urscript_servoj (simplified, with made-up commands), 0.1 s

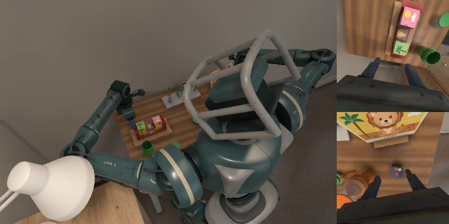R joints 115 80 -123 117 -90 81 33, 369 -373 104, 0 0 -100, 6 -100 0, 68. L joints 89 47 -86 104 90 -94 -43, 456 205 150, 1 0 -100, -98 17 -1, 68. Torso joints 344. Base. Camera -167 327 969, 54 -28 -79, -53 -85 -6
right: servoj([2.0116, 1.3976, -2.1445, 2.0489, -1.5683, 1.4143, 0.5741])
right: rq_move(97)
left: servoj([1.5619, 0.8273, -1.4994, 1.8211, 1.5712, -1.6340, -0.7510])
left: rq_move(97)
set_torso([0.344])
set_base([0.000, 0.000, 0.0000])

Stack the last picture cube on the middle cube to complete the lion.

right: servoj([1.9187, 1.4473, -2.1584, 2.0618, -1.6392, 1.3388, 0.8239])
left: servoj([1.5747, 0.8685, -1.4948, 1.6814, 1.5734, -1.6483, -0.9319])
set_torso([0.343])
set_base([0.000, 0.000, 0.0002])
